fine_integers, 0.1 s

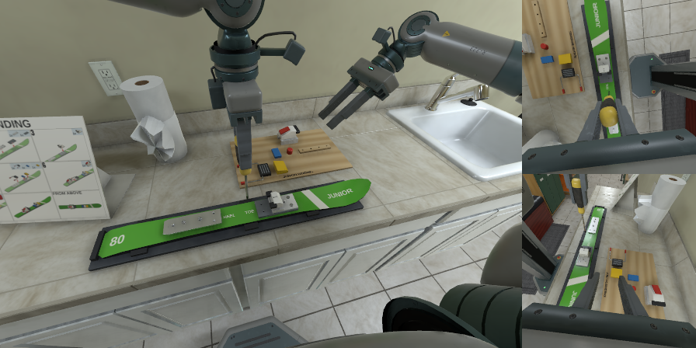R 577 -328 229, 0 66 -75, 100 -1 0, 44. L 443 -58 252, 1 0 -100, -100 -1 -1, 29. Base. Head -14 46. Camera 134 -22 524, 67 -16 -72, -23 -97 0
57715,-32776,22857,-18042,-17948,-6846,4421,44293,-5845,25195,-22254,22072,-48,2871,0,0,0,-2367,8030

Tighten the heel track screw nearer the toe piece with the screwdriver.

57706,-32796,22830,-18048,-17954,-6844,4421,44391,-2339,24808,-27852,14353,29,0,5,0,2,-2357,8000
